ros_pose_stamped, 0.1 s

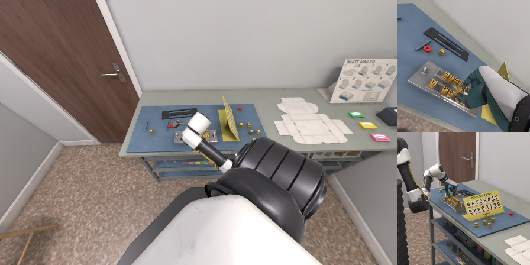R 368 -375 952, 0 0 -100, 71 -71 0, 4, tips 15 34 124, 16 60 125, 7 45 63, -10 42 56, -22 42 51. Base. Head -46 53. Camera 40 -59 1548, 42 -43 -80, -72 -70 0
pose: {position: {x: 0.3680, y: -0.3751, z: 0.9521}, orientation: {x: 0.924, y: 0.382, z: 0.002, w: 0.002}}
gripper: {position: 0.0037}
thumb: {thumb_x: 0.0151, thumb_y: 0.0336, thumb_z: 0.1239}
index: {index_x: 0.0157, index_y: 0.0596, index_z: 0.1248}
middle: {middle_x: 0.0069, middle_y: 0.0450, middle_z: 0.0630}
ring: {ring_x: -0.0097, ring_y: 0.0422, ring_z: 0.0560}
little: {little_x: -0.0219, little_y: 0.0416, little_z: 0.0511}
base: {forward: 0.0000, left: 0.0000, turn_left: 0.000}
head: {pan: -0.800, tilt: 0.921}

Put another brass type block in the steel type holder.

pose: {position: {x: 0.3607, y: -0.3799, z: 0.9370}, orientation: {x: 0.921, y: 0.390, z: 0.002, w: 0.001}}
gripper: {position: 0.0000}
thumb: {thumb_x: 0.0168, thumb_y: 0.0448, thumb_z: 0.1204}
index: {index_x: 0.0175, index_y: 0.0495, index_z: 0.1214}
middle: {middle_x: 0.0069, middle_y: 0.0450, middle_z: 0.0629}
ring: {ring_x: -0.0106, ring_y: 0.0421, ring_z: 0.0558}
little: {little_x: -0.0214, little_y: 0.0410, little_z: 0.0518}
base: {forward: 0.0001, left: 0.0000, turn_left: 0.000}
